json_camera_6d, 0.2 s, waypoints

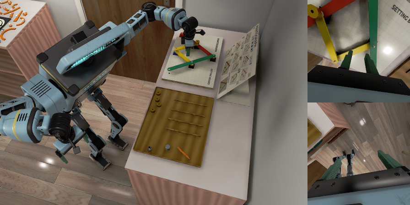R -334 206 1112, 4 59 80, -62 65 -45, 110. L 215 -320 1637, 4 59 81, 1 81 -59, 37. Base. Camera 1239, -4 -59 -80
{"right": {"position": [-0.334, 0.206, 1.112], "rotation": [0.783, 0.482, -0.393, -0.620, 0.645, -0.446], "gripper": 0.110}, "left": {"position": [0.215, -0.320, 1.637], "rotation": [0.999, -0.028, -0.029, 0.006, 0.807, -0.591], "gripper": 0.037}, "base": [0.000, 0.000, 0.000]}

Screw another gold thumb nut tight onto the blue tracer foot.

{"right": {"position": [-0.334, 0.206, 1.112], "rotation": [0.783, 0.481, -0.393, -0.620, 0.646, -0.445], "gripper": 0.110}, "left": {"position": [0.188, -0.282, 1.612], "rotation": [0.999, -0.025, -0.025, 0.005, 0.804, -0.595], "gripper": 0.037}, "base": [0.000, 0.000, 0.000]}
